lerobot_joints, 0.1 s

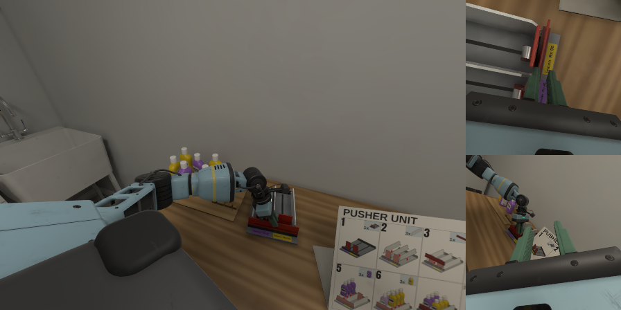R joints 17 50 6 138 -71 41 -79, 374 -177 1178, 41 91 1, 65 -30 70, 36. L joints 70 45 -66 88 -102 63 -28, 543 217 878, 20 -39 -90, -89 -45 0, 13. Torso joints 486. Base. Head 41 31. Camera 120 59 1432, 64 56 -52, 66 -75 0
{"right_j1.pos": 16.7, "right_j2.pos": 50.4, "right_j3.pos": 5.9, "right_j4.pos": 137.6, "right_j5.pos": -71.3, "right_j6.pos": 41.0, "right_j7.pos": -79.4, "right_grip.pos": 33, "left_j1.pos": 70.0, "left_j2.pos": 45.1, "left_j3.pos": -66.0, "left_j4.pos": 88.1, "left_j5.pos": -101.9, "left_j6.pos": 63.4, "left_j7.pos": -28.0, "left_grip.pos": 12, "t1.pos": 486.1, "forward.pos": 0.0, "left.pos": 0.0, "turn_left.pos": 0.0, "pan.pos": 41.4, "tilt.pos": 31.3}

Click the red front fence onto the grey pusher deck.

{"right_j1.pos": 17.4, "right_j2.pos": 50.4, "right_j3.pos": 5.3, "right_j4.pos": 137.3, "right_j5.pos": -71.5, "right_j6.pos": 40.9, "right_j7.pos": -79.2, "right_grip.pos": 33, "left_j1.pos": 69.4, "left_j2.pos": 44.3, "left_j3.pos": -66.3, "left_j4.pos": 86.0, "left_j5.pos": -102.1, "left_j6.pos": 62.5, "left_j7.pos": -29.3, "left_grip.pos": 13, "t1.pos": 485.6, "forward.pos": 0.0, "left.pos": 0.0, "turn_left.pos": 0.0, "pan.pos": 41.3, "tilt.pos": 31.3}
